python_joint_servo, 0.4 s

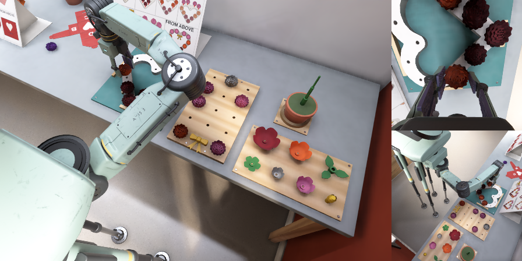R joints 30 110 -84 106 -70 91 -8, 649 204 901, 0 -1 -100, -100 9 0, 49. Torso joints 590. Base. Camera 193 -352 1590, 43 23 -87, 46 -89 -1
arm.servo_j([0.522, 1.913, -1.464, 1.847, -1.215, 1.583, -0.140])
arm.gripper.move(0.049)
torso.move(0.590)
base.move(0.000, 0.000, 0.000)

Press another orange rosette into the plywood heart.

arm.servo_j([0.517, 1.896, -1.483, 1.858, -1.236, 1.559, -0.131])
arm.gripper.move(0.043)
